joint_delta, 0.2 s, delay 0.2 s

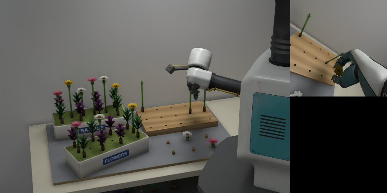R joints 0 48 111 7 -95 66, 393 -524 165, -6 -13 -99, 51 -86 8, 23, tips 15 28 124, 24 66 126, 7 66 126, -10 40 66, -22 39 60. Torso joints 376. Base. Camera -162 1010 989, 40 -80 -46, -90 -43 -2

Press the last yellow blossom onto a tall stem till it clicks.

R597554375537450541501t500500500i500500500m500500500r500500500l500500500 B500500500
